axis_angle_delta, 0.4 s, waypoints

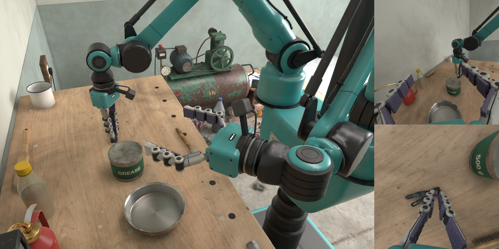R 617 -247 44, 0 0 -100, 64 77 0, 10. L 532 120 291, 61 -79 -7, -79 -62 5, 116. Camera 649 543 619, -28 -76 -59, -94 35 1

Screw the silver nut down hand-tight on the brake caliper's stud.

right position: 0.0 0.1 -0.2; rotation: 0.01 0.00 -1.00 58.5; gripper: 0.8
left position: 0.0 0.0 0.0
